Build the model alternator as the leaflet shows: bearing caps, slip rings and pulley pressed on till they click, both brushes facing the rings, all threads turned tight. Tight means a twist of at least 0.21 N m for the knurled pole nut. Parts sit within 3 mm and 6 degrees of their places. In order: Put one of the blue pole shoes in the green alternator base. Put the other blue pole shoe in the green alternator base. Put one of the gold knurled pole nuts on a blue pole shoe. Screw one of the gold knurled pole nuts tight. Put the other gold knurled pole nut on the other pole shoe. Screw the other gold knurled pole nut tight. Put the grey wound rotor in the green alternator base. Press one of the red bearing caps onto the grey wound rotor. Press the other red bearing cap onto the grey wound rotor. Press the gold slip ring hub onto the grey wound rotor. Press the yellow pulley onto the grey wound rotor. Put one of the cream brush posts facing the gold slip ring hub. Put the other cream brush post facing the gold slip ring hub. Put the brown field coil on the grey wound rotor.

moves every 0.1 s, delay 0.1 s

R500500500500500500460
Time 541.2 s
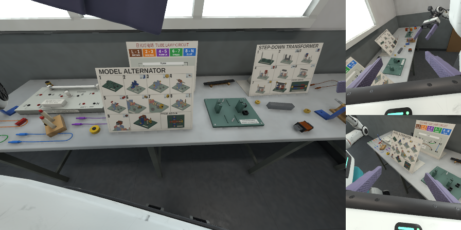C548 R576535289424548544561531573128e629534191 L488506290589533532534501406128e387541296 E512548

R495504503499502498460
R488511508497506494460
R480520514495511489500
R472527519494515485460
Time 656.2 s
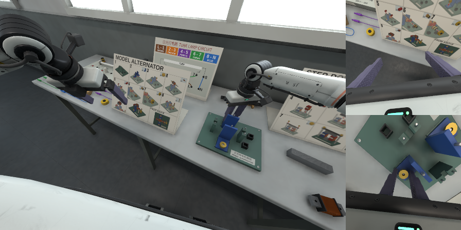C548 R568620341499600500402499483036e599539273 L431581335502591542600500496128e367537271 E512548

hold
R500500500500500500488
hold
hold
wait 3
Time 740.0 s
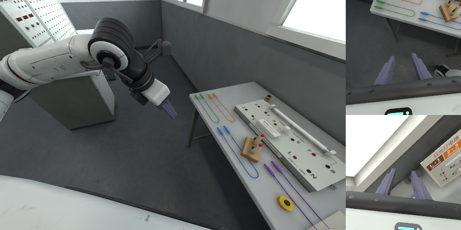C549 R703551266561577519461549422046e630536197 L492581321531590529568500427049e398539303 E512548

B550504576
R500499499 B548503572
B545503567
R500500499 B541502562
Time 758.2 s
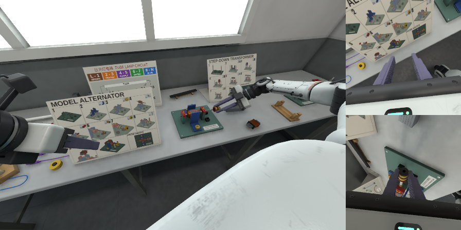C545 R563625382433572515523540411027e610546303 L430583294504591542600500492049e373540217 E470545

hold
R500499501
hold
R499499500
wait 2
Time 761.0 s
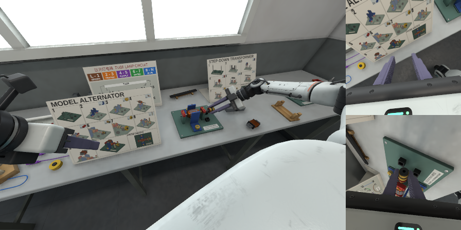C545 R554625379433572516523540411027e611545302 L430583294504591542600500492049e373540217 E470545

R495499498
R495499499
R495499499
R494500499
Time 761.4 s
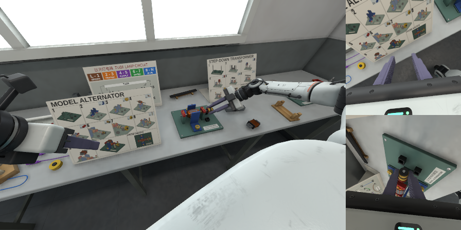C545 R552625379433572515523540411027e611545302 L430583294504591542600500492049e373540217 E470545

R494500498
R494499498
R495499499
R495499499
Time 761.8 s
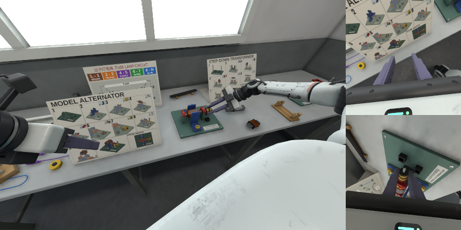C545 R549625378433572516523540411027e611545302 L430583294504591542600500492049e373540217 E470545

R493499498
R491499498500500501500
R489499497
R487499496
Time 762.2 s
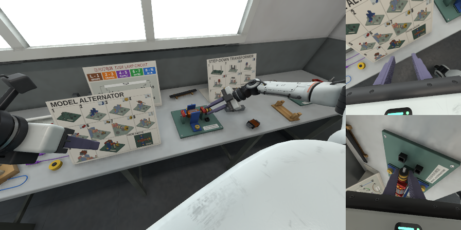C545 R548625378433573516522540411027e611545301 L430583294504591542600500492049e372540217 E470545

R484499496
R482499495 L498500499
R499499500500500500500 L499500500
R499499500499499502500 L499501500
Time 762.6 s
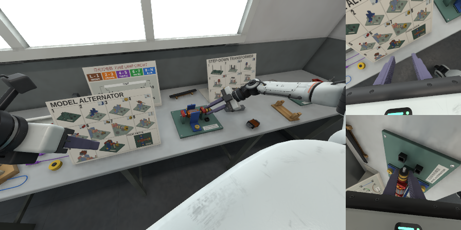C545 R548625378434573517522541411027e611544301 L430583294504591542600500492049e372540217 E470545

hold
R499499500 L501500500
R499499500500500501500
hold
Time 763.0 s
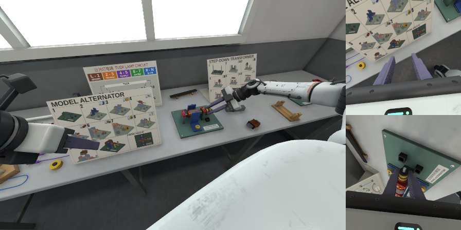C545 R549625378433573516522540411027e611545301 L430583294504591542600500492049e373540218 E470545

R500499500500500501511
R499499500
hold
hold
hold
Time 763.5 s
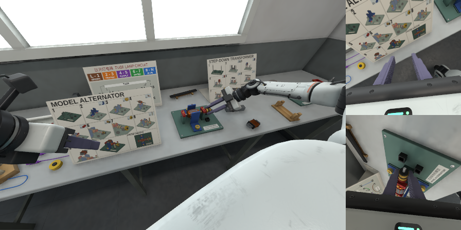C545 R549625378433573516522541411027e611545301 L431583294504591542600500492049e373540218 E470545

R500501499500499501500
hold
R506494499
R514485497
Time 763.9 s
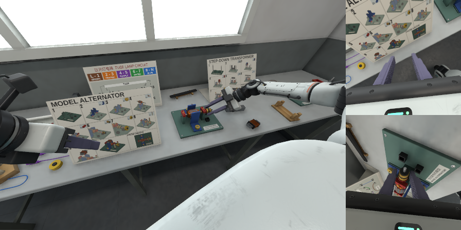C545 R548625378432572516523541412038e611545301 L431583294504591542600500492049e373540218 E470545

R519480495
R520480495
R514486497
R505494499 L499500500
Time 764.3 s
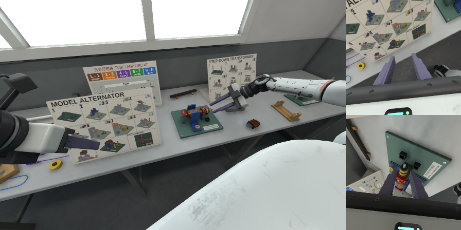C545 R555618376432572516523541412038e615542297 L431583294504591542600500492049e373540218 E470545

hold
hold
hold
E511501
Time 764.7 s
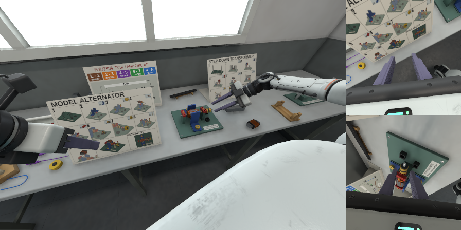C545 R557616376432572516523541412038e615542296 L430583294504591542600500492049e373540217 E470545

E536503
E569506
E602509
E625512
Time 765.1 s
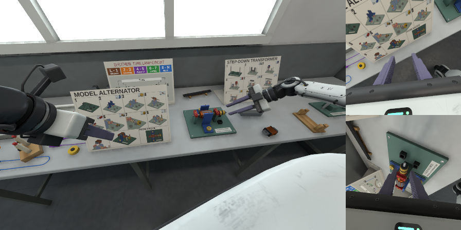C546 R582616363436572528507541409038e626542274 L443582305511591541597500474049e373540240 E480546

E635513
E630512
E612510
E581507
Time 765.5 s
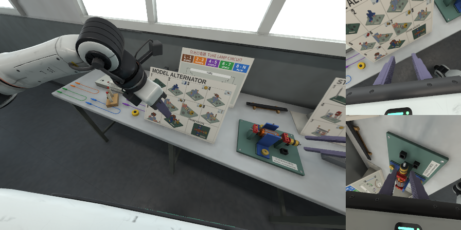C549 R641615296461572558457541420038e630540198 L493581321532591528568500426049e399539304 E513549

R500500499
hold
hold
hold
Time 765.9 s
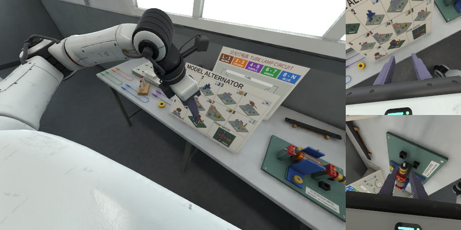C550 R653614264474572565441541430038e621540170 L513581320537591521551500414049e417538323 E525550

hold
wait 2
R501495500 L495507508501500498511
R501490500 L488514517502499496500
R499484501 L479521527504498494500
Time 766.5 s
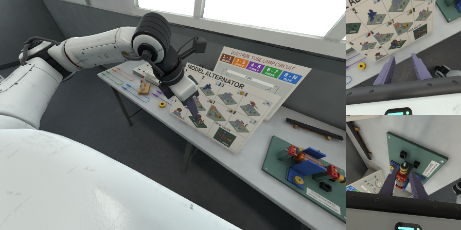C550 R653613263474572565440541431038e620540169 L511583322539590522550500414049e415539323 E525550

R499481501 L474526534505498492500
R500477500 L471526539505498492500
R500473499 L470522542506498491500
R500472500 L468515544506498491500
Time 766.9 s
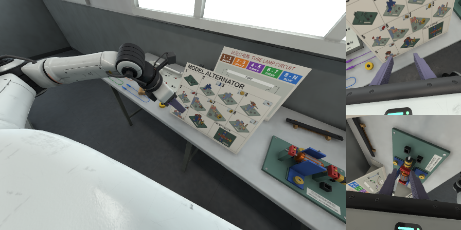C550 R653604263474572565440541431038e620539167 L500593338548583529553500415060e396546313 E525550

R500473500 L465509546506498492500
R500476500 L465504547505498492500
R500480500 L465502547505498492500
R500484501 L465503546506498492500
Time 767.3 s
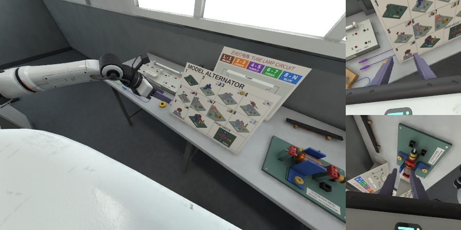C550 R653593263474572565440541431038e619538165 L486597357557574537555499417060e381545300 E525550

R500487502 L466509544506498493500
L473526534505498494500
R500499500 L483542523504499495500
L492552512503499497500
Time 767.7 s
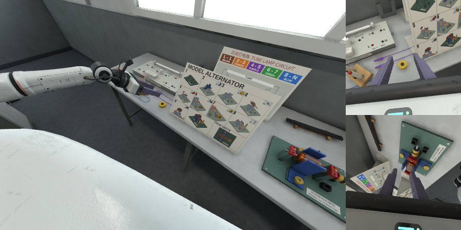C550 R653588264474572565441541431038e619537165 L473605374563565543557500418060e377545294 E525550

R500500499 L497553504e509513509
R500500500 L499544500501499499500
L499530501
L499518499
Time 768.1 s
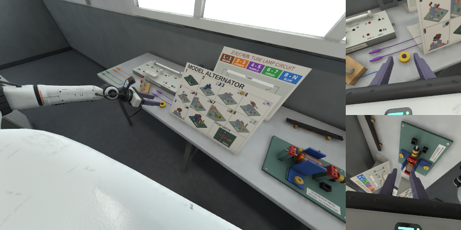C550 R653588263474572565441541431038e619537165 L471625376564562546558500419060e380550297 E525550

L501505500
L501500500
hold
R500500499 L501501500
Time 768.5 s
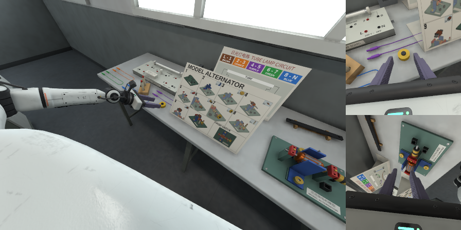C550 R653588264474572565440541431038e619537165 L471628376564562546558500419060e381552298 E525550

L506505504
L512511508500501500500
L516515510
L516515511
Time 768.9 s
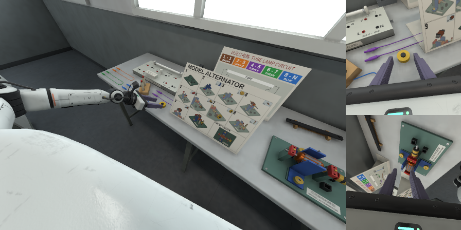C550 R653588263474572565441541431038e619537165 L475631378564562545557500418060e383554300 E525550

R500500501 L512513510
L508510508
L504505504
R500500499 L502501501
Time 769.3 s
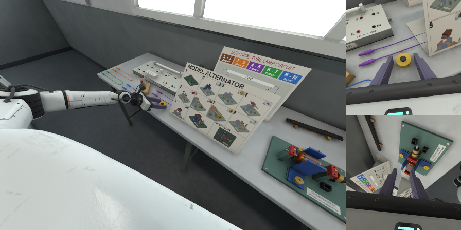C550 R653588264474572565441541431038e619537165 L480636382564562545557500418060e389560304 E525550

L501500500
hold
L500500500500500500464
hold
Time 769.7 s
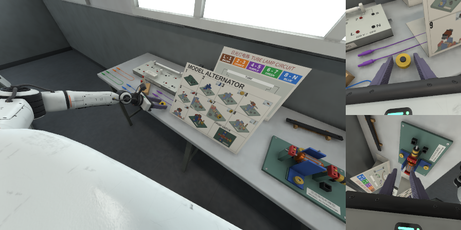C550 R653588263474572565441541431038e619537165 L480636382564562545557500418060e390560305 E525550

hold
hold
hold
hold
R495501501497496497500 L500487500
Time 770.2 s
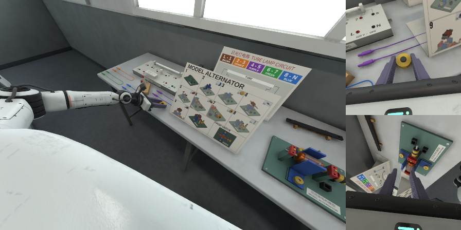C550 R653588263474572565441541431038e619537165 L480636382564562545557500418043e390560305 E525550

R489502502494490493500 L500471500
R483503503492484489500 L498455501500498500500
R480504503490480486500 L499445500500497500500
R478505502489478484500 L500439501499496500500
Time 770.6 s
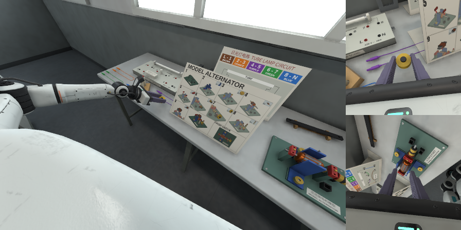C550 R647590264473581553459540418038e620538168 L480622382563562547559500419043e386554303 E525550

R478505502490478482500 L500437501499493500500
R479504504492479480500 L499437501499489501500
R479503505495480479500 L498437502499484501500e500484502
R480503506498481477500 L496438504499480501500e505485507
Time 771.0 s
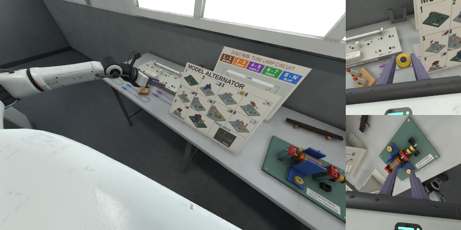C550 R638592266484593533499534406038e622538173 L479594383556563554569500428043e382547301 E525550

R481503507500482476500 L495438504499476502500
R480502509501482477500 L494439503498474502500
R479501510502481478500 L494441503498474502500
R477502509500479479500 L495452502498478502500
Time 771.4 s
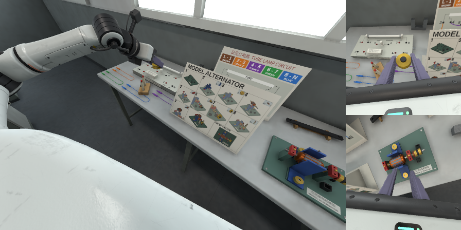C550 R629592269509594532536527411038e622538173 L477567384532565569590501457043e387541306 E525550

R475502509498478481500 L497466501499484501500
R473502509496476484500 L499482500499491501500
R472502508494476487500e506500519 L500495500
R477502506494481491500e505499517 L501501500
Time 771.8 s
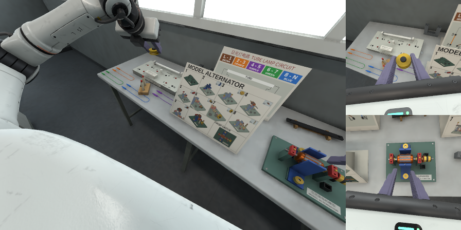C550 R619593272522591535566512426038e623539177 L475554385517567573597502476043e397536314 E525550

R484502505496486494500e504500513
R492502502498492497500e501501507
Re501499502
hold
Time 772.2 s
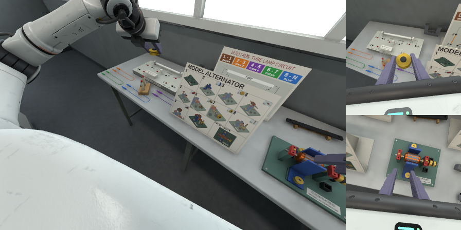C550 R612594274524591534582500443038e625539183 L476555385516567572597502476043e398536314 E525550

hold
R500500501500500500500 L499500500
hold
B500500498
B501500494
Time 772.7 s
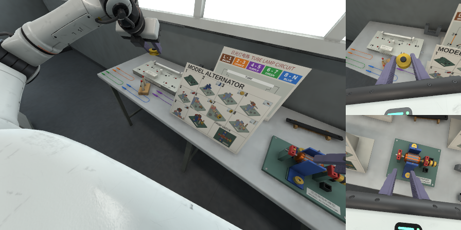C550 R612594275524591534582500443038e625539183 L475555385516567572597502476043e397536314 E525550

B501500488
B502500482
B503500475
L501500500 B503500469
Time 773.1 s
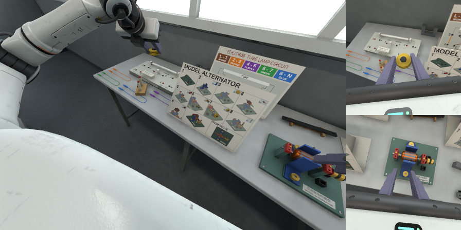C550 R612594275524591534582500443038e625539183 L475555385516567572597502476043e397536314 E525550

B504500464
R500500499 L501500500 B504499458
L501500500 B505499452
R501500499 B506500447
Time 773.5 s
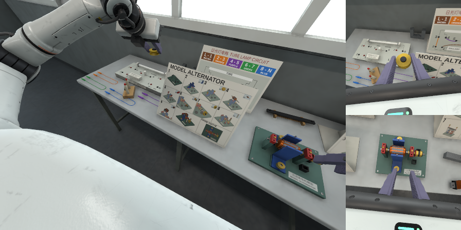C550 R612594275524591534582500443038e624539181 L476555385516567572597502476043e400536316 E525550

B506500443
B506500438
L501499500 B507500434
B508499430
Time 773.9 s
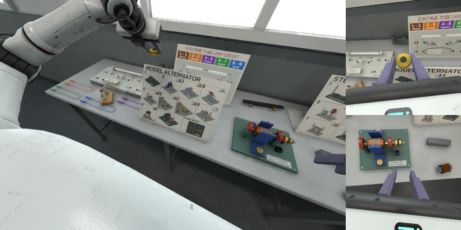C550 R612594274524591534582500443038e625539182 L476555385516567572597502476043e398536314 E525550

B508499427
L500500500501500500500 B508499424
R500500499 B508500421
L500500499 B509500419
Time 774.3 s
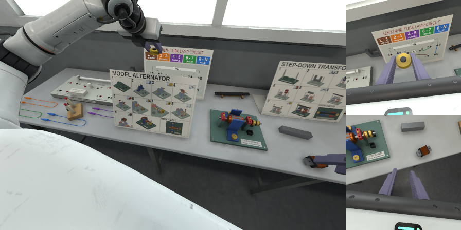C550 R612594274524591534582500443038e625539182 L476555385516567573597502476043e398536315 E525550

B509499418
L501500500 B509499416
B509499415
B509500415
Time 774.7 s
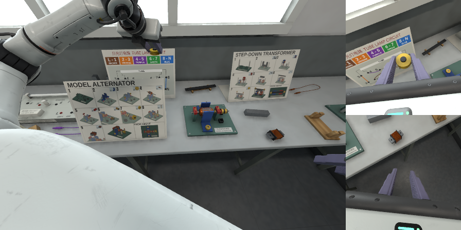C550 R612594274524591534582500443038e625539182 L476555385516567573597502476043e398536314 E525550

B509499416
B509499416
B509499417
B508500419
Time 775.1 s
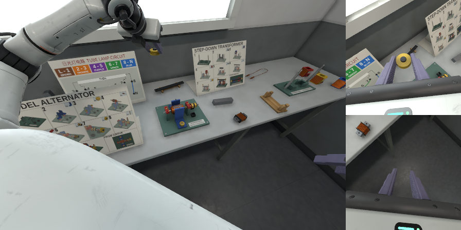C550 R612594274524591534582500443038e625539182 L476555385516567573597502476043e398536315 E525550

B508500422
B508499424
B508499427
B508500430
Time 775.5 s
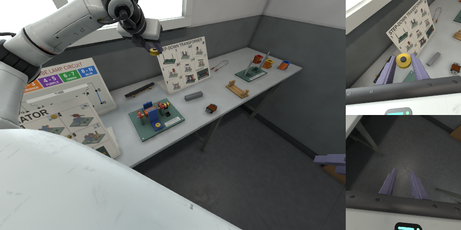C550 R612594274524591534582500443038e625539182 L476555385516567573597502476043e398536315 E525550

B507500434
L498500500 B506500438
B506499443
R500500500 B506499447
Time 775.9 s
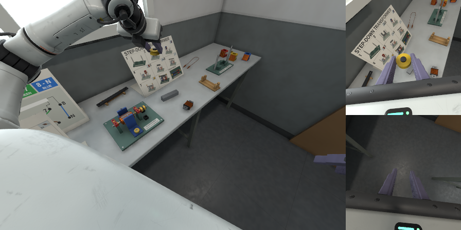C550 R612594274524591534582500443038e625539182 L476555385516567573597502476043e398536314 E525550

B505500452
B504500458
B504500464
B504500470
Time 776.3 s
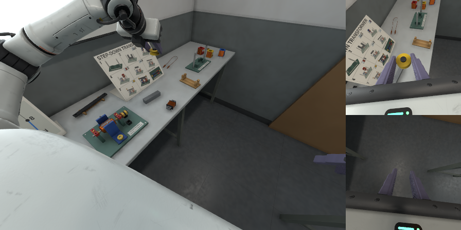C550 R612594274524591534582500443038e624539180 L476555385516567573597503476043e399536316 E525550

R500500501 L499500500 B503500476
B502500482
B501500488
R499500501 L499500500 B500500494
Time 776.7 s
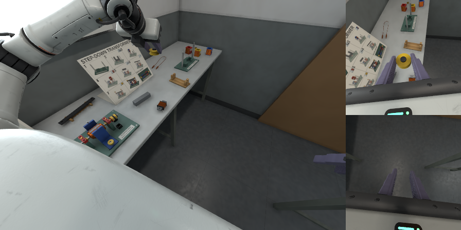C550 R612594275524591534582500443038e625539183 L476555385516567573597503476043e397536314 E525550

hold
R500500500
hold
hold
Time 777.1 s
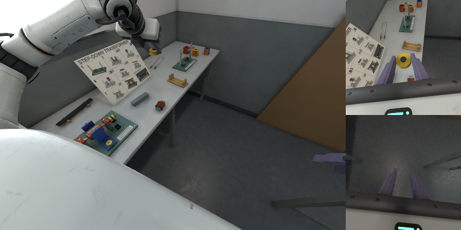C550 R612594275524591534582500443038e625539183 L475555385516567573597502476043e397536314 E525550

L491508495498500500500
L480517489495500501500
L468526484493500501500
L461533480491500502500
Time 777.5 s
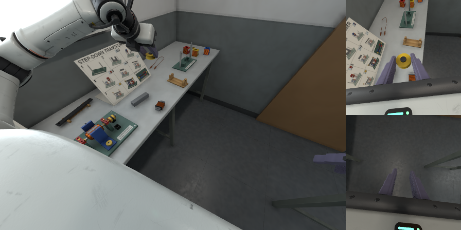C550 R612594275524591534582500443038e625539183 L470560381516570570597502476043e394537312 E525550

L457537477490500502500
L455537477489500502500
L455537477490500502500
L456538476490500502500
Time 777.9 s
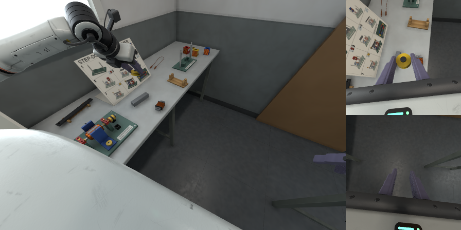C550 R612594275524591534582500443038e625539183 L451576372514580559597501476043e379539298 E525550

L456537477490500502500
L458534478491500502500
L466528482492500501500
L476520487494500501500
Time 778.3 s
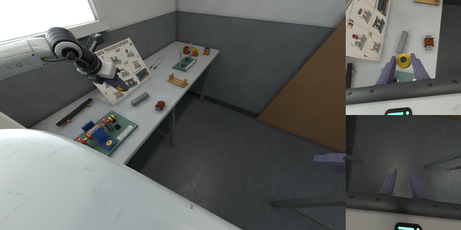C550 R612594275524591534582500443038e625539183 L432591362512587548597500475043e369537282 E525550

L487511493
hold
hold
hold
hold
